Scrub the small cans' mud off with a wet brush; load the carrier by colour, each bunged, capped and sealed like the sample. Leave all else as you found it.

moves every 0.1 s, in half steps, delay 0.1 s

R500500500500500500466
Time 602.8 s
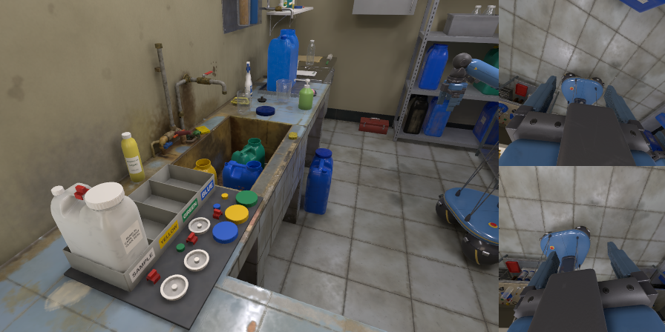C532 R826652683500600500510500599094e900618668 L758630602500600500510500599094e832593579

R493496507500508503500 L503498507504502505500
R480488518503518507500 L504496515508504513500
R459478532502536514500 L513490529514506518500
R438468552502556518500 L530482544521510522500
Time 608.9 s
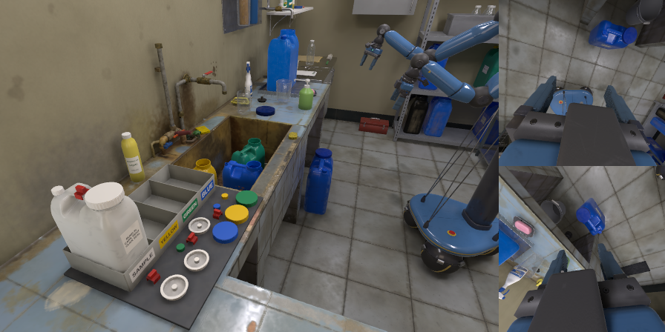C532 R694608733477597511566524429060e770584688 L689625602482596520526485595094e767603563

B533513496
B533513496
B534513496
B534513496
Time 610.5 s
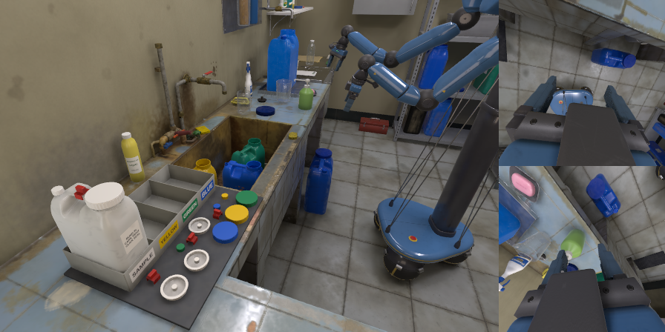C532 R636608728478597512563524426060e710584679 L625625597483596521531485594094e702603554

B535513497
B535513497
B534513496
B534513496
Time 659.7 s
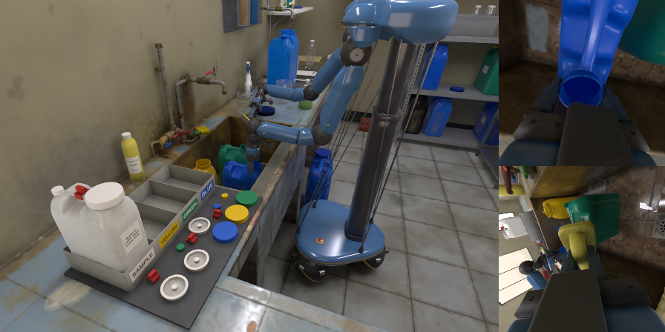C532 R501666652464559428519580557024e592625655 L505691552501600500535500594076e583636534

L494438501504474501500
L490432503508450499500
L489436502511430498500
L484446501512418497500
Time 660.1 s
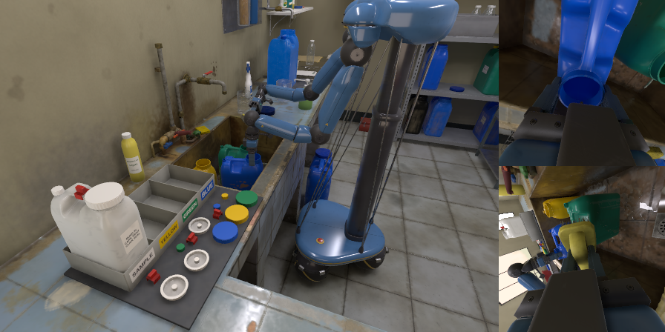C532 R501666652464559428519580557024e592625655 L504679552502600504506496600076e580635534

L481456499515412496500
L478456496517412497500
R501498498 L476454495517412497500
R496490485504496505500 L475452494518412498500
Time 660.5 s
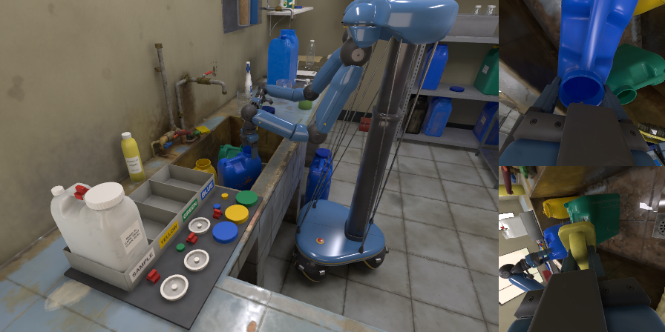C532 R501666652464559428519580557024e592625655 L499669552499599516443486581076e576634533

R489478467506492512500 L471450492520412497500
R478462442510486520500 L467444488524412495500
R467448419515480528500 L462438488526414491500
R461440408515478533500 L462432488530418489500
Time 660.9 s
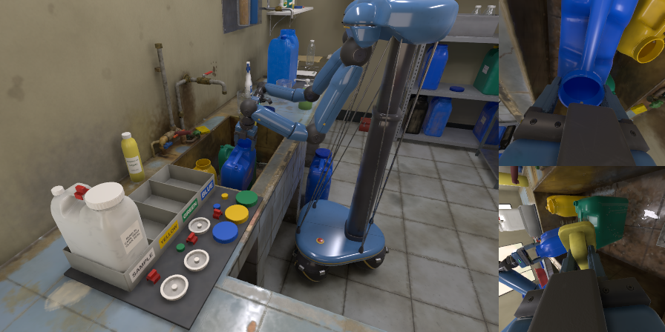C532 R497660642463560429506578563024e592626652 L492657550489595529405481524076e573633531

R460438402517478534500 L459424488535420488500
R462438406518480533500 L453414493545428486500
R466442414515484531500 L446402500553436484500
R475454435510488524500 L440396508557450486500
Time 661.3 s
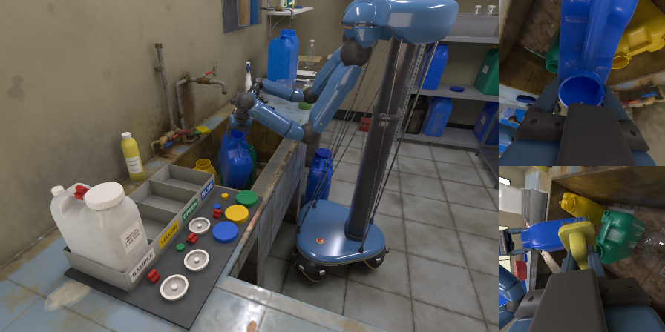C532 R488646621459560431477566572024e589626644 L482640549477584549407497463076e567630527

R485470459507492515500 L440398511556462491500
R494486481504496508500 L453420511545474496500
L470448508530486497500
L486474505516494499500
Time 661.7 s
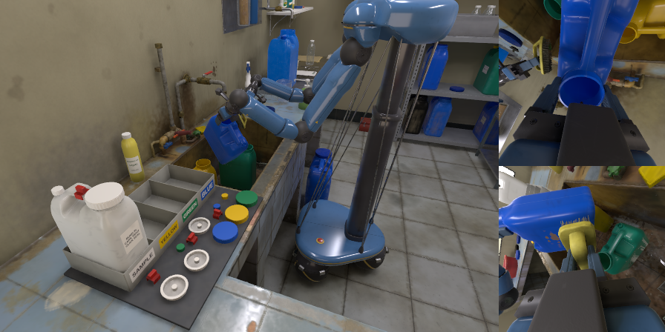C532 R485641613457559432467559573024e587625640 L471621551467563571420521444076e558626521

R502498501
hold
hold
R504524464498500499500
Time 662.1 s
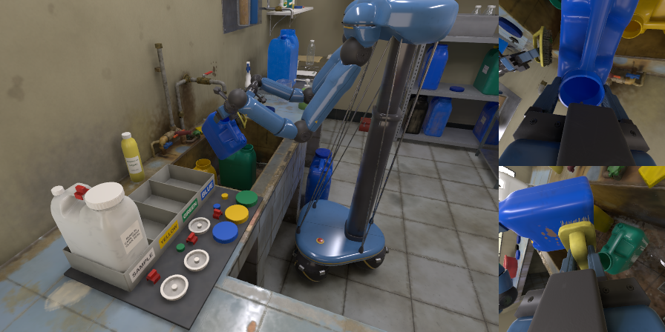C532 R485641614457559432467559573024e587625640 L470619551466560572421524444076e557625521

R507550426497500498500
R509564405497500498500
R508560403
R496532416
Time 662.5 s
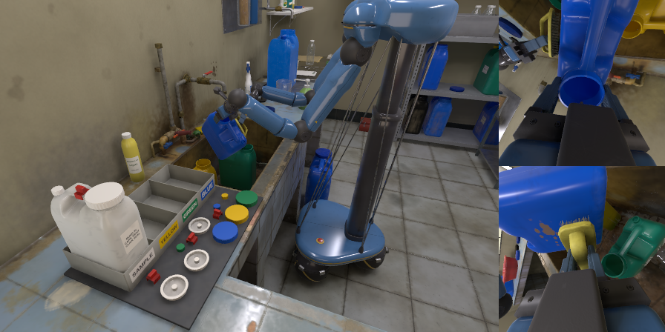C532 R486652597458559431468561572024e590627635 L470619551467560572421524444076e557625521

R485496435
R495454442
R512424439
R520412438
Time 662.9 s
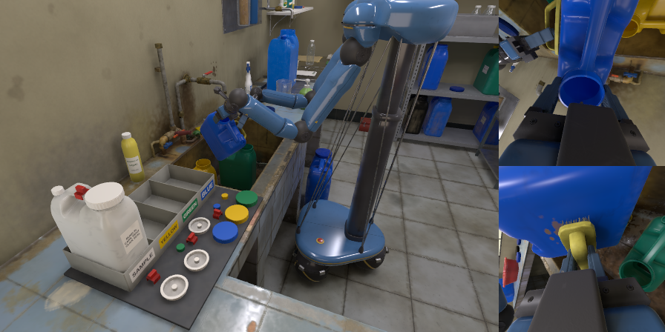C532 R485649583457559431468561572024e589626630 L469619550464561571422522442076e557625521

R517422446
R501480488498498499500
R483544537
R473578565
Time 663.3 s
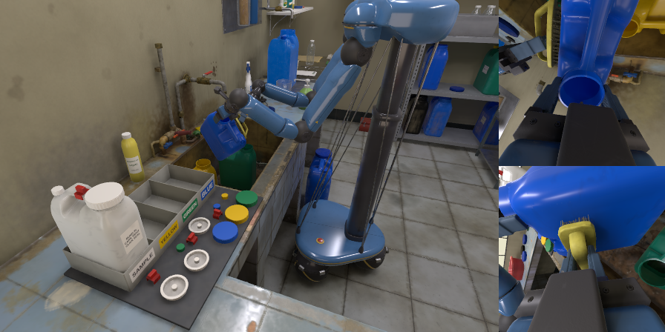C532 R487640577458558430467562571024e588626626 L469619550464561571422522442076e557625521

R477570560
R494510515
R511444464
R518412437502500501500
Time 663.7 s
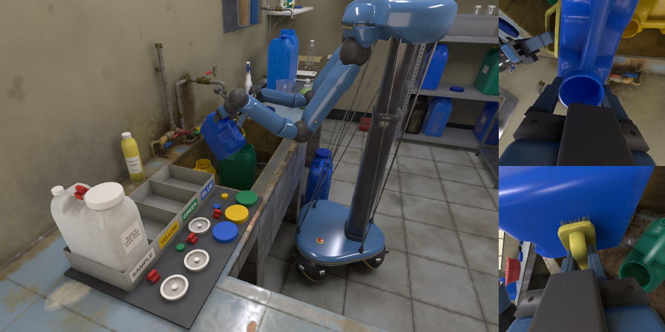C532 R484647584458558430468562571024e588626630 L469619551464561571422522442076e557625521

R516420443
R500480490
R482546539
R475578566
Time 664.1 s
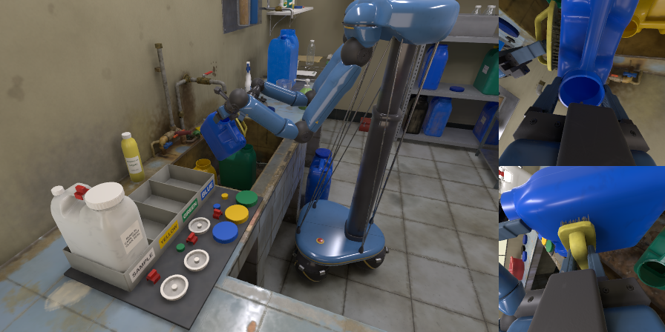C532 R486638577458558431467561572024e587625627 L469619550464561571422522442076e557625521

R477570562
R494510515
R512444462
R518414437
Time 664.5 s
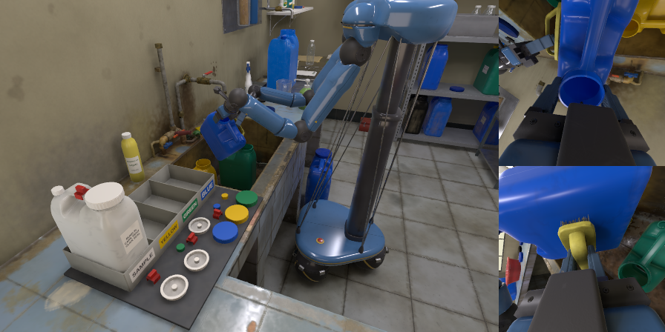C532 R483646585458558430467562571024e587625630 L469619551464561571422522442076e557625521

R516422443
R500480490
R482544539
R475576566
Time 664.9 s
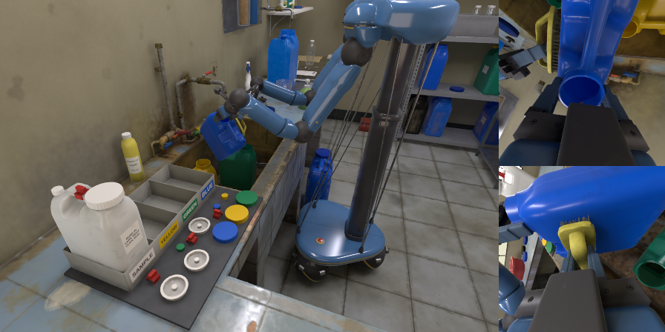C532 R485637578458558431467561572024e586624627 L469619550464561571422522442076e557625521

R478570561
R495510514
R510444463
R518412437
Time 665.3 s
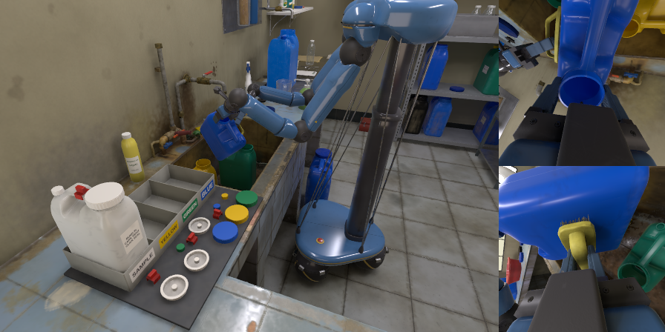C532 R482644586458558430468562571024e586624631 L469619551464561571422522442076e557625521

R516422443
R500482490
R482544539
R476576564
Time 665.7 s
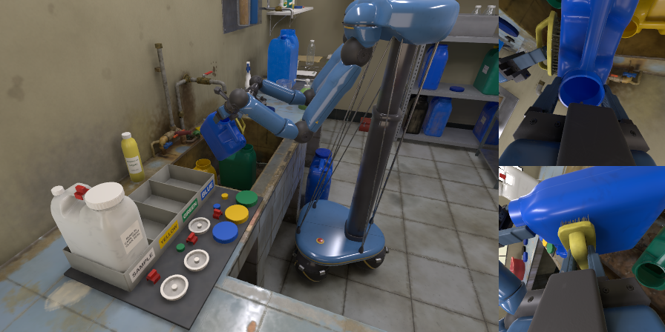C532 R484635579458558431467561572024e585624627 L469619550464561571422522441076e557625521

R480576569
R502550566
R526518563
R525490575
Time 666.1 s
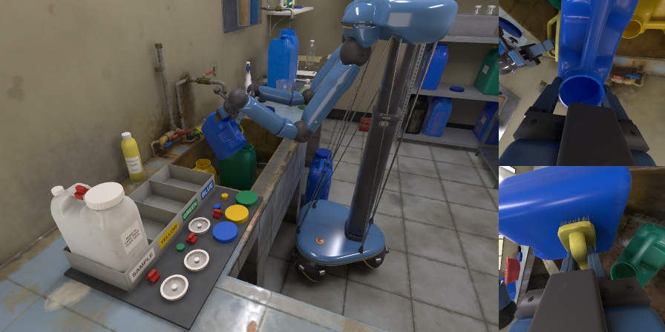C532 R482649594458558430467562571024e585624632 L469620551467560572421524444076e557625521

R513472588
R504468584
R501476567
R500486537
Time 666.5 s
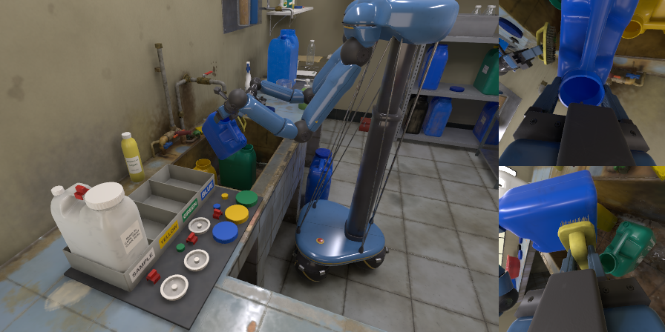C532 R485644611458558430467562572024e587625639 L470619551467560572421524444076e557625521

R502494511
hold
hold
L511514495494506501500
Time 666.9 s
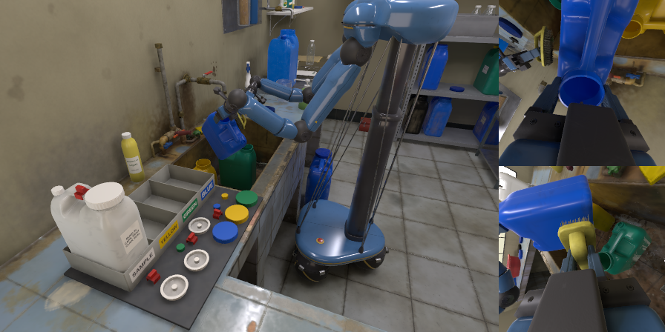C532 R485642614458558431467562572024e586624641 L470619551467560572421524444076e557625521

L523536489485514504500
L538566481471526509500
L549590473461538514500
L554600470454552519500
